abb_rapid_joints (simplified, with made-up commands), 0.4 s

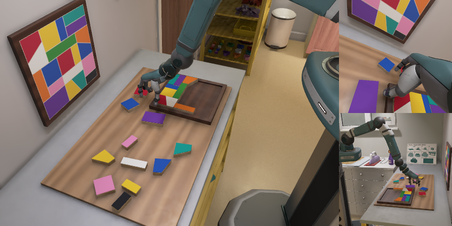R joints 24 62 99 -20 18, 614 -222 72, 13 15 -98, 78 -62 1, 42, tips 15 8 125, 15 85 125, 7 44 75. Torso joints 763. Base. Camera 492 621 746, 3 -75 -66, -100 -5 0
MoveAbsJ [24.2,61.9,98.8,-19.9,18.2], v10, fine, tool0;
g_MoveTo 41.6;
Set_thumb [15.3,7.8,124.8];
Set_index [15.4,85.2,125.3];
Set_middle [6.6,43.8,74.6];
Set_torso [762.9];
Set_base [0.0,0.0,0.0];

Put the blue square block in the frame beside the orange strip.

MoveAbsJ [23.2,70.5,81.8,-13.1,28.3], v200, fine, tool0;
g_MoveTo 41.2;
Set_thumb [15.4,7.9,124.8];
Set_index [15.4,85.4,125.3];
